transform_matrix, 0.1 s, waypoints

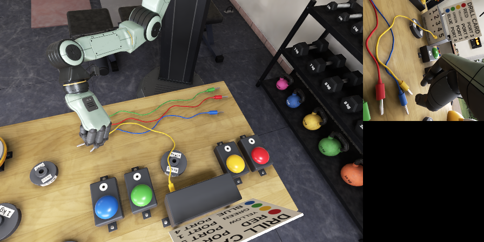R 778 -214 61, 39 -23 -89, 51 86 0, 12, tips 19 35 148, 20 78 151, 8 52 89, -14 48 80. Base. Camera 1031 34 679, -52 4 -85, -12 99 12
matrix: -0.764 0.513 0.390 0.778 0.456 0.858 -0.235 -0.214 -0.456 -0.001 -0.890 0.061; gripper: 0.012; thumb: 0.019 0.035 0.148; index: 0.020 0.078 0.151; middle: 0.008 0.052 0.089; ring: -0.014 0.048 0.080
base: 0.000 0.000 0.000

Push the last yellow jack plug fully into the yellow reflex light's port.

matrix: -0.787 0.470 0.401 0.790 0.418 0.883 -0.215 -0.221 -0.455 -0.002 -0.891 0.034; gripper: 0.003; thumb: 0.020 0.039 0.148; index: 0.021 0.071 0.149; ring: -0.014 0.049 0.078
